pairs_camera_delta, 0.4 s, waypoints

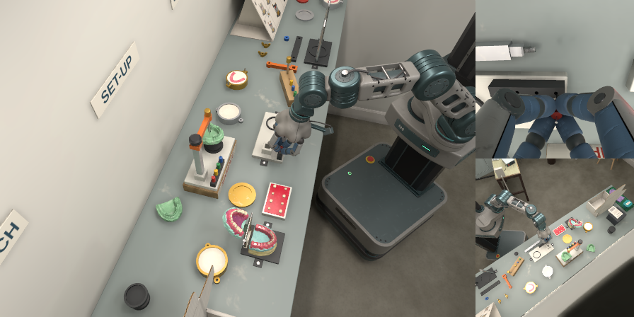R 138 -39 1095, -18 51 84, -86 34 -39, 7, tips 0 -11 157, 14 0 158, 0 14 157, -12 0 157. Base. Camera 947, 0 -58 -82

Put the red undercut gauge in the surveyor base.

position x=+0 y=+2 z=+4 grip=-7 thumb thumb_x=+0 thumb_y=+5 thumb_z=-2 index index_x=-11 index_y=+1 index_z=-6 middle middle_x=+1 middle_y=-12 middle_z=-6 ring ring_x=+8 ring_y=+1 ring_z=-5
